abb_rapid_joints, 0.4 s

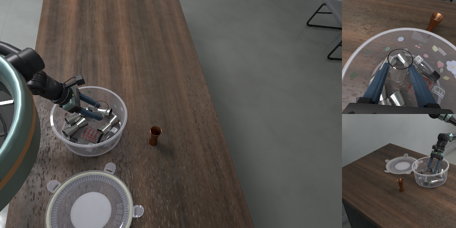R joints -68 62 92 124 125 62 -15, 509 -91 932, 51 -43 -74, -64 -77 0, 47. Torso joints 577. Camera 151 -498 1706, 55 21 -81, 56 -81 17
MoveAbsJ [-68.1,62.2,92.4,124.0,125.0,62.4,-15.2], vmax, fine, tool0;
g_MoveTo 46.6;
Set_torso [576.9];

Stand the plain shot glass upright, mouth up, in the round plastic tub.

MoveAbsJ [-69.6,59.8,96.4,122.3,128.1,59.6,-13.6], vmax, fine, tool0;
g_MoveTo 42.8;
